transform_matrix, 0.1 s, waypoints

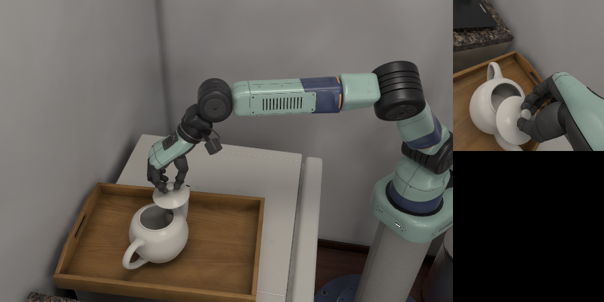R 710 -204 193, -1 0 -100, 94 -33 0, 12, tips 16 32 124, 20 59 126, 4 58 126, -13 52 122, -28 54 109. Camera 1049 524 975, -43 -63 -65, -83 56 0
matrix: 0.328 0.945 -0.005 0.710 0.945 -0.328 0.000 -0.204 -0.002 -0.005 -1.000 0.193; gripper: 0.012; thumb: 0.016 0.032 0.124; index: 0.020 0.059 0.126; middle: 0.004 0.058 0.126; ring: -0.013 0.052 0.122; little: -0.028 0.054 0.109

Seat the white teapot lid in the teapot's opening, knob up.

matrix: 0.328 0.945 0.003 0.749 0.945 -0.328 0.000 -0.194 0.001 0.003 -1.000 0.186; gripper: 0.000; thumb: 0.017 0.048 0.119; index: 0.020 0.049 0.122; middle: 0.005 0.053 0.124; ring: -0.013 0.053 0.122; little: -0.028 0.055 0.109
